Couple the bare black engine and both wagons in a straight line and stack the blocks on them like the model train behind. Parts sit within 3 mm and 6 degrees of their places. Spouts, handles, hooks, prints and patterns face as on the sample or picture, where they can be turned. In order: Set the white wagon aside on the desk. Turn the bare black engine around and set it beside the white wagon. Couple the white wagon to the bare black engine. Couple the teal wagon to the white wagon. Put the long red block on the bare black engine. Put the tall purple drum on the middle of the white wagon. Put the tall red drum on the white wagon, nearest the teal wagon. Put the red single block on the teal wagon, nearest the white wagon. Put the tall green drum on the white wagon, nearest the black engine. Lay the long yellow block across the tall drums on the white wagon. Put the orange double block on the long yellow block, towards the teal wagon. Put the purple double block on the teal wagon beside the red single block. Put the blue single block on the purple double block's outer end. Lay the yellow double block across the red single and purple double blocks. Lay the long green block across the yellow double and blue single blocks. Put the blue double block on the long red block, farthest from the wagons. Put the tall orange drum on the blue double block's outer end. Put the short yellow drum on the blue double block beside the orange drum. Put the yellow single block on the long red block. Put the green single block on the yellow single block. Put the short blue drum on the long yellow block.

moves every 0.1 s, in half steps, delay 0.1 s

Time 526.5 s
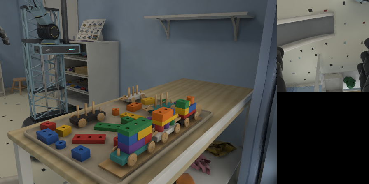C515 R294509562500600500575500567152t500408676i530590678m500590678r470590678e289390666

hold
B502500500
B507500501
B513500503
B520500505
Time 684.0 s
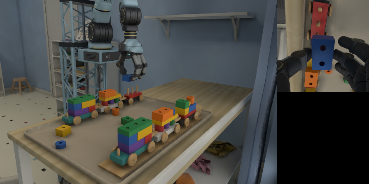C515 R497545524500600499580500441037t500468677i530538678m500528680r470538678e467380579

R529540568503512499500
R514544537
R507534514
R502518505
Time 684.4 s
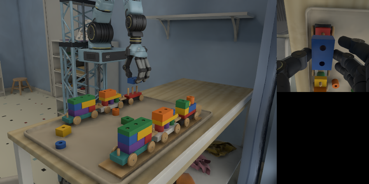C515 R500553531500600500578500438037t500468677i530538678m500528680r470538678e472381577

R500506500
hold
hold
hold
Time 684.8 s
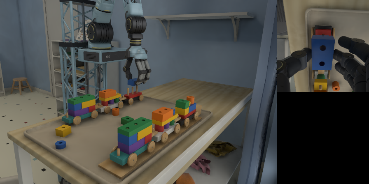C515 R500554531500600500578500438037t500468677i530538678m500528680r470538678e472382577

hold
R500504500498500499500
R500508500
R500516500498500499500
R500522500
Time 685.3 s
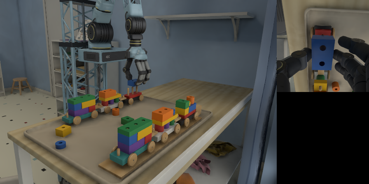C515 R500556531501600499578499438037t500468677i530538678m500528680r470538678e473383575

R500532500
R500540500
R500542500
R500534500
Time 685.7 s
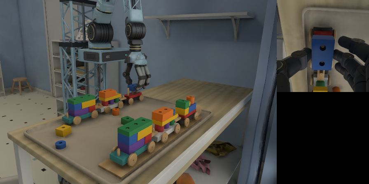C515 R500563531501600499578499438037t500468677i530538678m500528680r470538678e477387569

R500518500
R500506500
hold
hold
Rt500501499m500498499
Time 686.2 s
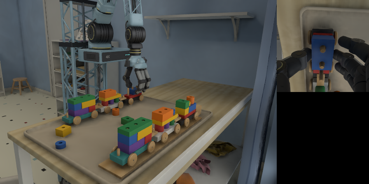C515 R500566531501600499578499438039t500467677i530538678m500529680r470538678e479388566

R500498500t500499500m500499500
Rm500501500r500501500
Ri500501500
Rt500499500i500502500m500501500r500502500
R500496500i500503500r500502500
R501486498t500495500i500506500m500505499r500505500
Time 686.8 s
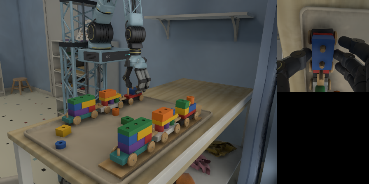C515 R500565531501600499578499438041t500466677i530539678m500530680r470540678e478388567

R497472492500498500500t500493499m500507498r500505500
R486452467500486500500t500494499i500503500m500508498
R475440438500470500500t500497499i500500499m500505499r500501500e450476515
R467442417500456500500i500498500r500499500e446484498
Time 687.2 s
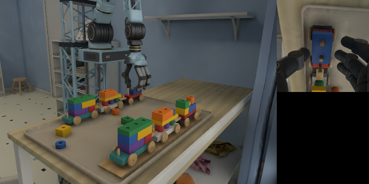C515 R498556524501600499584498446055t500460676i530543678m500537678r470544678e472384571

R463452407500446500500i500498500r500498500e447494481
R460458399502440501500i500497500r500497500e448502470
R457458391502436501500t500501500i500497500r500497500
R456468388500434500500i500497500r500496500
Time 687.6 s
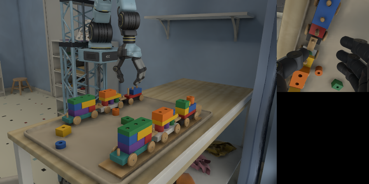C515 R491548507501600500598499480055t500460676i530541678m500538678r470542678e460384565

R454486387498434499500i500497500
R460520399500436500500r500497500
R467560417499438502500
R478592442497450501500
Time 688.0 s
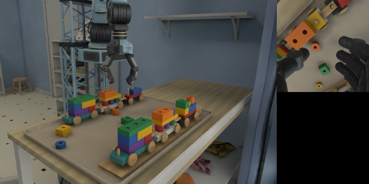C515 R481550483501600501595499532055t500460676i530538678m500538678r470539678e453392550

R486606467498470499500r500499500
R495594487498488499500
R499566497
R502534501
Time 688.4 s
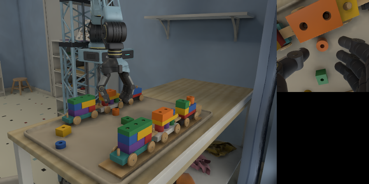C515 R479567478501600501589499545054t500460676i530538678m500538678r470538678e453403536

R501512503
hold
hold
R502514501t500502500i500499500m500498500r500498500
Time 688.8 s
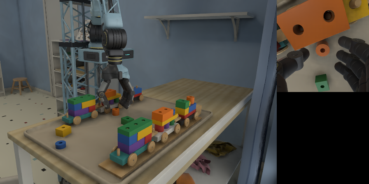C515 R479570478501600500590499544054t500460676i530538678m500538678r470538678e453404535

R502528501500498500500t500505500i500495500m500495500r500495500
R500534500m500495500r500495500
R500528500i500499500m500498500r500498500
R500516500t500511497i500495499m500494499r500494499
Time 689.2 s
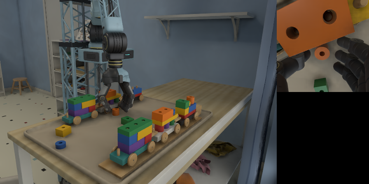C515 R480575478501600501589499545047t500464676i530534678m500534678r470534678e454407531

Rt500502500i500499500m500499500r500499500
R500500500t500499500
hold
Rt500505500m500489500
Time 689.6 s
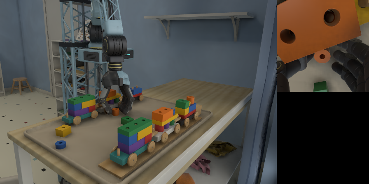C515 R480577478501600500589499545042t500467675i530533678m500532678r470532678e455408531

Rm500489500
Rt500506500m500490500
hold
Rt500504501m500494499
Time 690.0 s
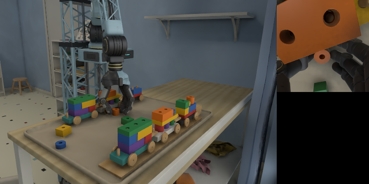C515 R480577478501600500589499545029t500471676i530533678m500523679r470532678e455408531

Rt500506500m500492498
Rt500507500m500490498
Rt500508499m500488497
Rt500509498m500487496
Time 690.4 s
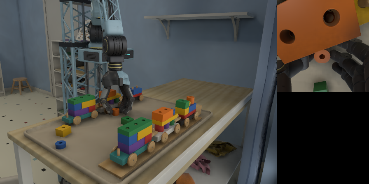C515 R480577478501600500589499545027t500473677i530533678m500523679r470532678e455408531

Rt500509497m500485494
hold
hold
R500486500
R500468500
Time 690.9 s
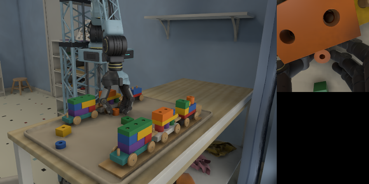C515 R480576478501600501589499545026t500473677i530533678m500522679r470532678e454407531

R502436505498502499500
R506412511500506500500
R513394530500526500500
R522396549500546500500
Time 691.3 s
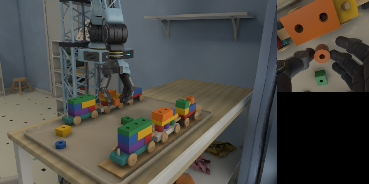C515 R481560481501600500592499538026t500473677i530533678m500522679r470532678e453397543

R534420576502558501500
R541452599502564501500
R547488611502566501500
R548508613502564501500
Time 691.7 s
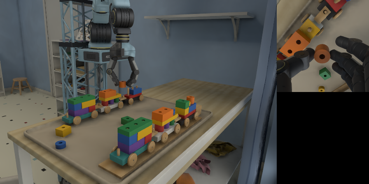C515 R490548503501600499599499489026t500473677i530533678m500522679r470532678e460385562

R547518611502562501500
R544518607502560501500
R541516604502556501500
R540516597502552501500
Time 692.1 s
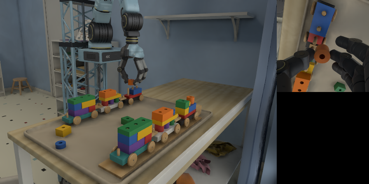C515 R498552522500600499588499453026t500473677i530533678m500522679r470532678e470382573

R533512578500538500500
R524508554500518500500
R511504529
R504502511503500499500
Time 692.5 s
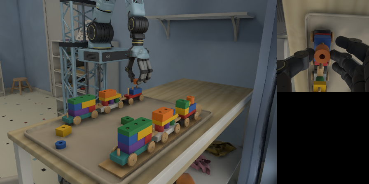C515 R503554535500600499579499438026t500473677i530533678m500522679r470532678e475381579

hold
hold
R501504498
R501510498
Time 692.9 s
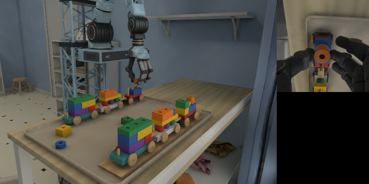C515 R503554535500600500579500439026t500473677i530533678m500522679r470532678e474382578

R501516498
R500518500
R500520500
R498520499
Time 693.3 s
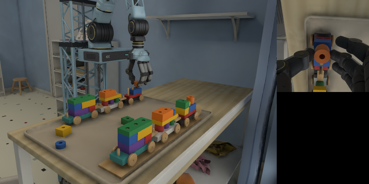C515 R503558535500600500579500439026t500473677i530533678m500522678r470532678e477383575

R498514499
hold
Rt500501499m500498500
Rt500501498m500497499
